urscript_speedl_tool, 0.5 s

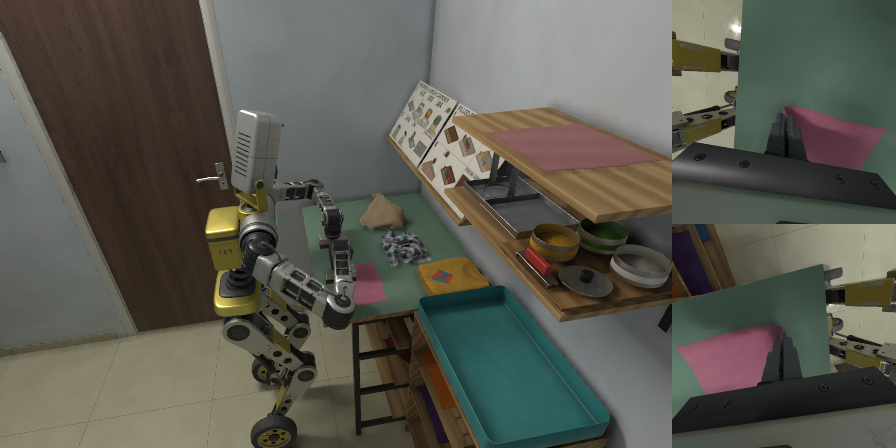R -33 993 1092, -6 100 -1, -98 -6 -16, 2. L -63 993 1311, -6 100 -1, 98 6 17, 2. Base. Camera 1826, -3 53 85, 100 5 0

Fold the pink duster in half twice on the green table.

speedl(in_tool([0.002, -0.059, -0.049, -0.19, 0.00, 0.00]), a=5) # right
rq_move(255) # right
speedl(in_tool([-0.002, 0.058, -0.048, 0.18, 0.00, 0.00]), a=5) # left
rq_move(255) # left
set_base([0.000, 0.000, 0.000])
